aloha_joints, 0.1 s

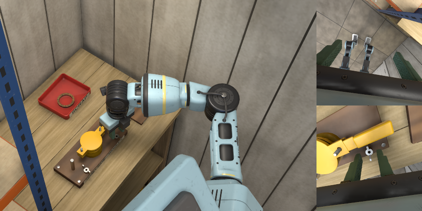R joints -4 99 31 98 97 -85 45, 439 -539 902, 0 0 -100, -53 -85 0, 32. L joints 146 6 -86 88 -65 97 -96, 430 -40 1075, 0 0 -100, 0 -100 0, 110. Torso joints 357. Base. Camera 238 244 2231, 5 -57 -82, -97 -21 8
[2.554, 0.113, -1.509, 1.544, -1.126, 1.686, -1.670, 1.00, -0.061, 1.730, 0.543, 1.714, 1.694, -1.490, 0.781, 0.29, 0.357, 0.000, 0.000, 0.000]

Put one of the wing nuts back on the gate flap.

[2.554, 0.113, -1.509, 1.544, -1.126, 1.686, -1.670, 1.00, -0.101, 1.731, 0.519, 1.717, 1.683, -1.429, 0.783, 0.29, 0.357, 0.000, 0.000, 0.000]
